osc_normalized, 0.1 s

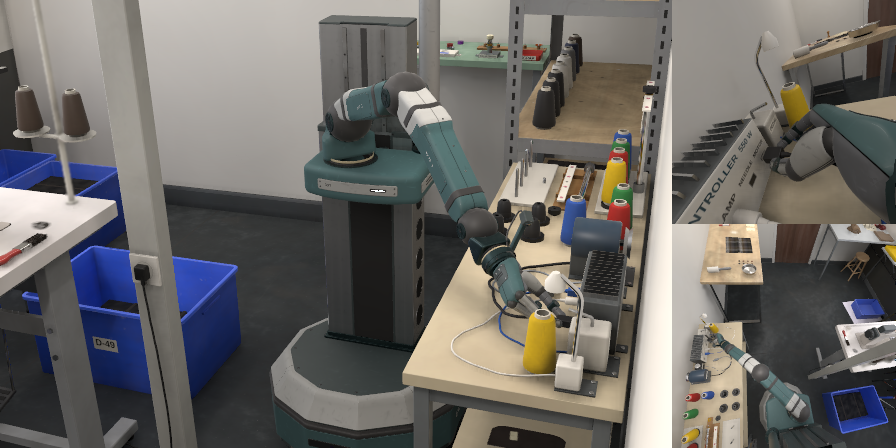R 631 601 826, 7 86 -50, 99 -10 -4, 7, tips 13 33 124, 16 63 125, 6 45 62. Base. Camera 1992 748 1612, -84 -35 -41, -36 93 -4

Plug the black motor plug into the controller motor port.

[-0.001, 0.004, 0.007, -0.006, -0.008, 0.011, 1.00, 0.008, -0.005, -0.001, 0.000, 0.000, 0.000, 0.000, 0.000, 0.000, 0.000, 0.000, 0.000]
